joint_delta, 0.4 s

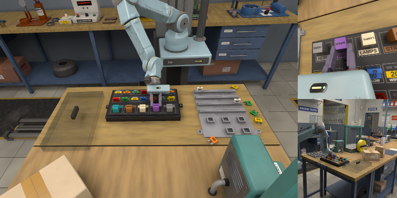R joints 54 58 42 121 12 -45 148, 614 -164 921, 83 -2 -56, -2 -100 0, 25. Torso joints 585. Base. Camera 1219 -158 1485, -75 -3 -66, 0 100 -5

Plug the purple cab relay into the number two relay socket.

R490512489491505503494490 T499 B500500500
